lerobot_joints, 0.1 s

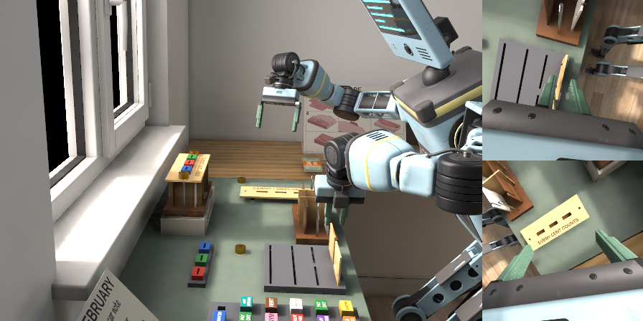R joints 100 54 -43 98 -87 103 -31, 537 -308 223, 12 34 -93, 95 -32 0, 110. L joints 125 69 -96 130 -80 68 -30, 398 219 115, 1 -38 -93, -100 -2 0, 24. Torso joints 346. Base. Camera 572 1526 634, 4 -96 -28, -100 -5 2
{"right_j1.pos": 100.4, "right_j2.pos": 54.4, "right_j3.pos": -42.6, "right_j4.pos": 97.6, "right_j5.pos": -86.9, "right_j6.pos": 103.1, "right_j7.pos": -30.9, "right_grip.pos": 100, "left_j1.pos": 125.2, "left_j2.pos": 68.8, "left_j3.pos": -96.4, "left_j4.pos": 130.0, "left_j5.pos": -79.6, "left_j6.pos": 67.5, "left_j7.pos": -30.2, "left_grip.pos": 22, "t1.pos": 345.9, "forward.pos": 0.0, "left.pos": 0.0, "turn_left.pos": 0.0}

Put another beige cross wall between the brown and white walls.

{"right_j1.pos": 100.4, "right_j2.pos": 54.3, "right_j3.pos": -42.7, "right_j4.pos": 97.6, "right_j5.pos": -86.9, "right_j6.pos": 103.1, "right_j7.pos": -30.9, "right_grip.pos": 100, "left_j1.pos": 125.1, "left_j2.pos": 68.7, "left_j3.pos": -96.5, "left_j4.pos": 129.9, "left_j5.pos": -79.8, "left_j6.pos": 67.7, "left_j7.pos": -30.5, "left_grip.pos": 22, "t1.pos": 345.9, "forward.pos": -0.1, "left.pos": 0.1, "turn_left.pos": 0.0}
